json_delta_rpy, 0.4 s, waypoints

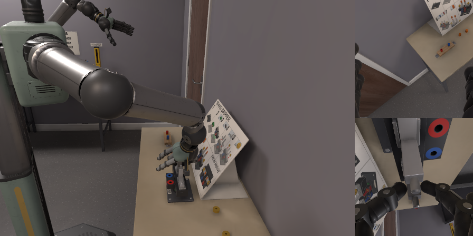R 458 -364 121, 10 52 -85, -94 32 9, 16, tips 0 -18 143, 23 83 143, 0 16 146, -23 78 145. L 449 308 528, 61 -56 -57, -79 -48 -38, 126, tips 0 76 145, 23 -74 147, 0 -74 147, -23 -74 147. Camera 77 -1025 657, 44 80 -41, 88 -47 3

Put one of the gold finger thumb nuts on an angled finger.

{"right": {"position": {"x": -0.2, "y": -0.7, "z": 12.2}, "grip": 0.18, "thumb": {"thumb_x": 0.0, "thumb_y": -2.5, "thumb_z": 0.3}, "index": {"index_x": 0.0, "index_y": 14.1, "index_z": -9.5}, "middle": {"middle_x": 0.0, "middle_y": 4.1, "middle_z": 0.2}, "ring": {"ring_x": 0.0, "ring_y": 15.3, "ring_z": -8.4}}, "left": {"position": {"x": -0.3, "y": -0.5, "z": 0.2}, "rotation": {"roll": -0.1, "pitch": 0.0, "yaw": 0.0}}}
